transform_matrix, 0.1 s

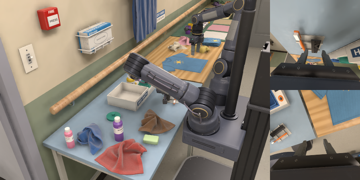R 314 -409 223, 0 0 -100, -17 -99 0, 58. L 363 -85 52, 21 -67 -71, 95 30 0, 47. Base. Camera -179 1089 830, 48 -72 -50, -84 -54 -4
right matrix: 0.985 -0.172 -0.001 0.314 -0.172 -0.985 -0.001 -0.409 -0.001 0.001 -1.000 0.223; gripper: 0.058
left matrix: -0.211 0.954 0.213 0.363 0.675 0.300 -0.675 -0.085 -0.707 0.001 -0.707 0.052; gripper: 0.047
base: 0.000 0.000 0.000

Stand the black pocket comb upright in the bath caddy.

left matrix: -0.218 0.951 0.219 0.365 0.673 0.309 -0.673 -0.092 -0.707 0.001 -0.707 0.042; gripper: 0.044
